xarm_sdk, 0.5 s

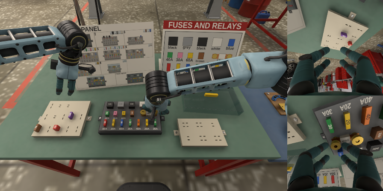R 435 -54 72, 30 -7 -95, 24 97 0, 31, tips 19 -23 131, 19 23 131, -19 23 131, -19 -23 131. L 468 313 160, -17 47 -87, -94 -35 0, 25, tips 19 20 131, 19 -21 131, -19 -21 131, -19 20 131. Base. Head 0 52. Camera 130 1 544, 62 0 -78, 0 -100 0
right.set_servo_cartesian([435.3, -53.8, 71.9, 179.9, 18.1, 165.8])
right.set_gripper_position(232)
right.move_thumb(18.7, -23.4, 131.3)
right.move_index(18.6, 23.3, 130.7)
right.move_middle(-18.6, 23.4, 131.1)
right.move_ring(-18.6, -23.0, 131.0)
left.set_servo_cartesian([467.6, 313.5, 159.8, 179.8, 29.9, -69.8])
left.set_gripper_position(187)
left.move_thumb(19.1, 20.1, 130.6)
left.move_index(18.6, -20.7, 130.9)
left.move_middle(-18.6, -20.7, 131.3)
left.move_ring(-18.6, 20.0, 130.7)
base.move(0.0, 0.0, 0.0)
head.move(0.0, 51.5)

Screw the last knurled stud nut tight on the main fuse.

right.set_servo_cartesian([435.5, -53.7, 71.5, 180.0, 18.1, 165.6])
right.set_gripper_position(37)
right.move_thumb(18.7, -9.8, 129.4)
right.move_index(18.6, 10.1, 127.7)
right.move_middle(-18.6, 6.6, 128.1)
right.move_ring(-18.6, -6.7, 128.1)
left.set_servo_cartesian([467.7, 313.7, 159.7, 179.7, 29.9, -69.9])
left.set_gripper_position(186)
left.move_index(18.6, -20.2, 130.9)
left.move_middle(-18.6, -20.8, 131.4)
left.move_ring(-18.6, 20.4, 130.8)
base.move(0.0, 0.1, 0.0)
